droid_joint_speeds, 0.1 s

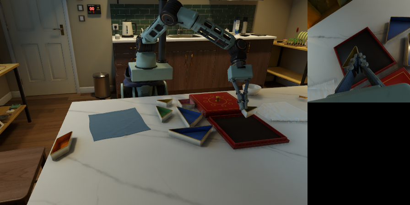R joints -9 57 51 86 90 -63 110, 622 337 102, 58 -11 -81, -28 -96 -7, 2. Torso joints 276. Base. Camera 1358 -216 477, -90 18 -40, 20 98 0

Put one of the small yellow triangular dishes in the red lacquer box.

[-0.27, 0.28, -0.13, -0.75, 0.22, -0.38, 0.20, 1.00, 0.000, 0.000, 0.000, 0.00]
